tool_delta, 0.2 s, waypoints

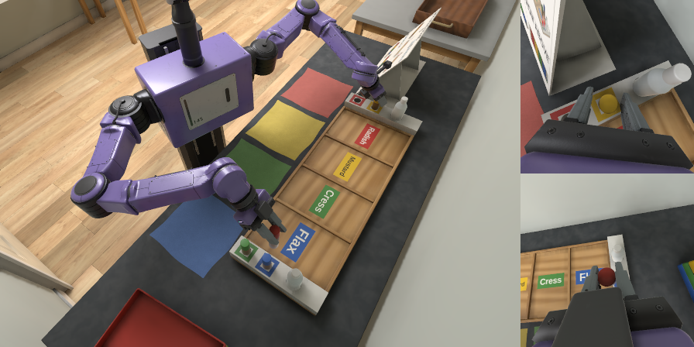R 23 753 319, 56 75 -36, -54 0 -84, 30. L 470 901 976, 53 82 22, 37 0 -93, 50. Base. Camera 1800, -2 83 56, 100 3 0

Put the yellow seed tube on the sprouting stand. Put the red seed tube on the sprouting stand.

R500500500500500500490 L501501496500500500500 B500500500
